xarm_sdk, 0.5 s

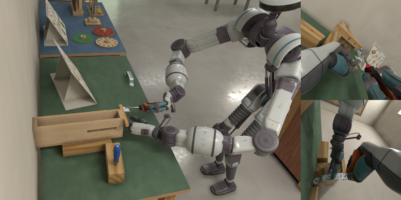R 780 119 956, 99 8 -13, 0 86 50, 38, tips 15 28 153, 31 84 155, 7 88 154. L 871 121 897, 20 -95 -23, -98 -20 0, 2, tips 21 -51 152, 29 -72 154, 6 -74 154. Base. Camera 1193 1219 1888, -29 -75 -60, -96 26 13
right.set_servo_cartesian([780.5, 119.0, 955.8, 104.3, 58.7, 106.8])
right.set_gripper_position(271)
right.move_thumb(15.2, 27.6, 152.6)
right.move_index(30.6, 83.6, 154.5)
right.move_middle(6.7, 88.2, 154.1)
left.set_servo_cartesian([870.7, 121.1, 896.7, 179.6, -76.9, -77.9])
left.set_gripper_position(15)
left.move_thumb(21.5, -50.5, 152.4)
left.move_index(29.1, -72.3, 154.1)
left.move_middle(5.6, -73.7, 154.0)
base.move(0.0, 0.0, 0.0)

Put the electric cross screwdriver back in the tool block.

right.set_servo_cartesian([782.6, 116.3, 959.8, 103.5, 58.3, 106.1])
right.set_gripper_position(161)
right.move_thumb(17.0, 36.3, 151.7)
right.move_index(30.3, 78.1, 153.2)
right.move_middle(6.7, 84.7, 154.2)
left.set_servo_cartesian([870.3, 120.9, 896.3, 179.3, -76.8, -77.6])
left.set_gripper_position(0)
left.move_thumb(24.7, -68.6, 145.4)
left.move_index(28.9, -56.6, 148.2)
left.move_middle(6.0, -64.9, 150.1)
base.move(0.2, 0.0, 0.0)
